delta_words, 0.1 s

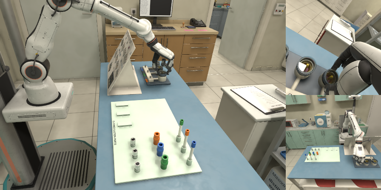R 139 471 1061, -1 100 1, 100 1 6, 27, tips 20 33 177, 22 100 178, 9 63 89, -14 59 80, -31 59 72. Base. Camera 541, 2 52 86, 100 -4 0

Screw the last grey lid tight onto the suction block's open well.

R right 1 away 1 tipnear 1 cw 12 close 15t503516497i502485497m500501499r500500500l500500500
